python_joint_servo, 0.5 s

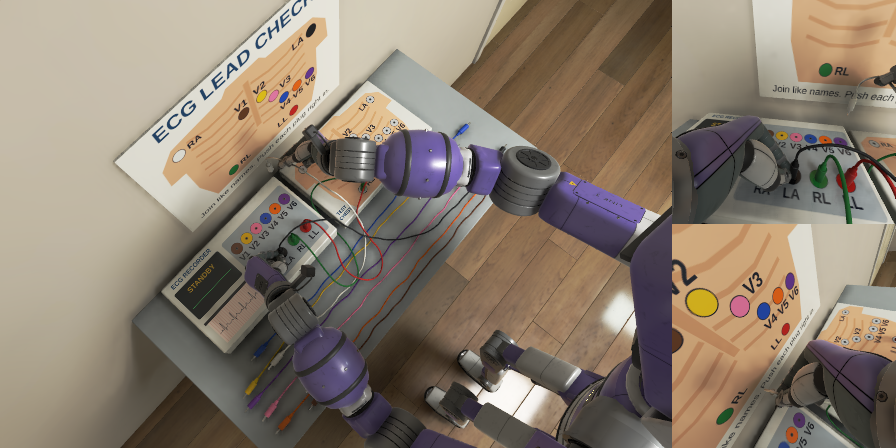R joints 96 4 -62 51 34 -66 133, 749 17 181, 50 62 -60, 40 -79 -47, 0, tips 13 40 126, 17 52 126, 6 44 67, -10 42 59. L joints 54 17 -13 83 27 -62 44, 651 163 66, 19 -54 -82, -93 -38 3, 0, tips 12 -42 123, 16 -54 126, 6 -44 71, -10 -41 64. Torso joints 451. Base. Camera 401 243 1054, 20 -21 -96, -75 -66 -1
right.servo_j([1.674, 0.067, -1.087, 0.883, 0.585, -1.160, 2.324])
right.gripper.move(0.000)
right.move_thumb(0.013, 0.040, 0.126)
right.move_index(0.017, 0.052, 0.126)
right.move_middle(0.006, 0.044, 0.067)
right.move_ring(-0.010, 0.042, 0.059)
left.servo_j([0.941, 0.301, -0.218, 1.445, 0.473, -1.082, 0.776])
left.gripper.move(0.000)
left.move_thumb(0.012, -0.042, 0.123)
left.move_index(0.016, -0.054, 0.126)
left.move_middle(0.006, -0.044, 0.071)
left.move_ring(-0.010, -0.041, 0.064)
torso.move(0.451)
base.move(0.000, 0.000, 0.000)

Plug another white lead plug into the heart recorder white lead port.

right.servo_j([1.669, 0.095, -1.082, 0.976, 0.580, -1.243, 2.365])
right.gripper.move(0.001)
right.move_thumb(0.016, 0.052, 0.122)
right.move_index(0.018, 0.042, 0.123)
right.move_ring(-0.010, 0.042, 0.058)
left.servo_j([0.935, 0.329, -0.200, 1.482, 0.502, -1.112, 0.771])
left.gripper.move(0.007)
left.move_thumb(0.015, -0.032, 0.125)
left.move_index(0.015, -0.063, 0.126)
left.move_middle(0.006, -0.044, 0.074)
left.move_ring(-0.010, -0.041, 0.066)
base.move(0.000, 0.000, 0.001)
